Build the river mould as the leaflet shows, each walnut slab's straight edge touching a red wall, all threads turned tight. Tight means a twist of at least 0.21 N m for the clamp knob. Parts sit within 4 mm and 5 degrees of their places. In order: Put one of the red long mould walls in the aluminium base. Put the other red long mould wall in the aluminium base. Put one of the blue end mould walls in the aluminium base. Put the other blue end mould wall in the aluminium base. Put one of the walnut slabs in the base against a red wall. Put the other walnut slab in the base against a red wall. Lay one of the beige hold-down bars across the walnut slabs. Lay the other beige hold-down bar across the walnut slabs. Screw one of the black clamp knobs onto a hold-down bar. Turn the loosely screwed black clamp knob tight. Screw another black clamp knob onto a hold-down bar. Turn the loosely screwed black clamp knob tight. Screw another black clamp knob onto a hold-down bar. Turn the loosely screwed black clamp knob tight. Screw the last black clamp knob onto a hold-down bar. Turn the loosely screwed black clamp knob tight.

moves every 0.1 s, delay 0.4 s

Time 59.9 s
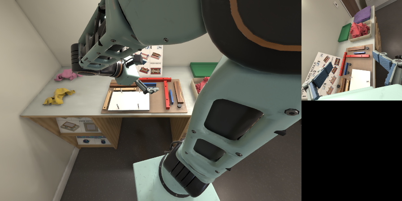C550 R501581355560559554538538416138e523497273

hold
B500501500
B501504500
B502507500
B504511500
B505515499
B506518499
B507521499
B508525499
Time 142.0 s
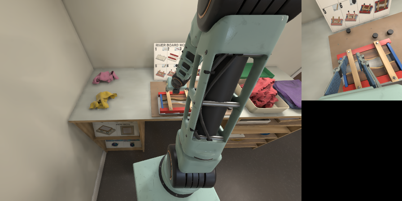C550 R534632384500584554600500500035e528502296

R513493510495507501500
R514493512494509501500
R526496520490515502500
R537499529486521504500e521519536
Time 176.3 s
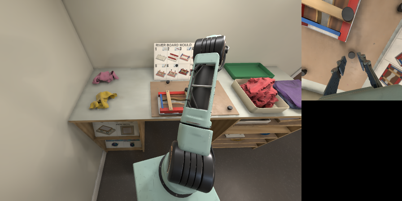C550 R594648413500600500437500578044e551546344

R501507500
R502513500
R503515501
R502512501
R501509500
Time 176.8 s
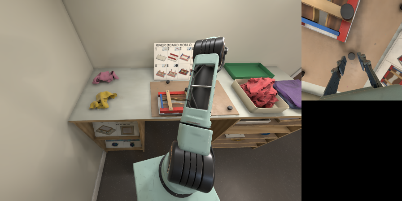C550 R594650413500600500437500578044e551547344

R500506500
hold
hold
R500499500501500500475
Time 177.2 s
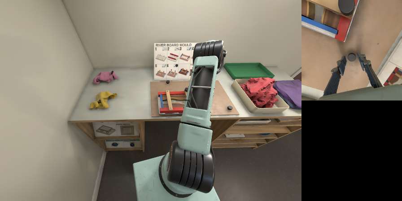C550 R595655413500600500437500578044e552551346

hold
hold
hold
hold
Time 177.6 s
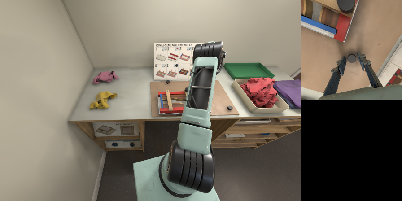C550 R595657413500600500437500578044e552551346

hold
hold
hold
R500489500500499500500
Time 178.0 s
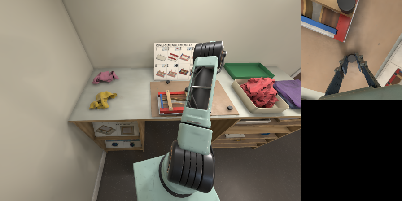C550 R595657413500600501437499578028e552551346

R500477499500497500500
R497466494499490500500
R493462488499480500500
R489469479500465500500
R486480472499453500500
R485489468499447500500
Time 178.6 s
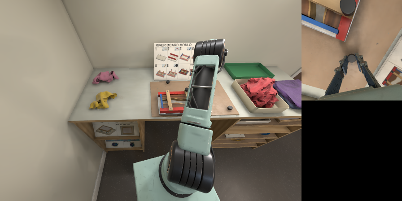C550 R595652413500600501435499576028e552548344

R484494468499446500500
R483495468499445500500
R484495469499446500500
R484496468499446500500
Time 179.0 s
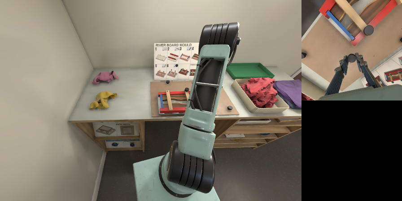C550 R591639405500600501407500536028e550533335

R484496468499446500500
R483496468499445500500
R483496469498446501500
R484496469498446501500
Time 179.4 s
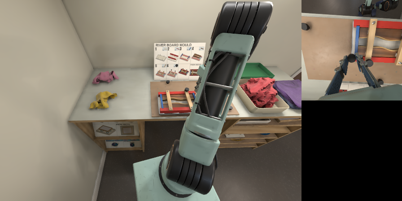C550 R584636390500600501411501455028e550520323

R484496469499446500500
R484496469500448500500
R485498472500452500500
R491506481499467500500
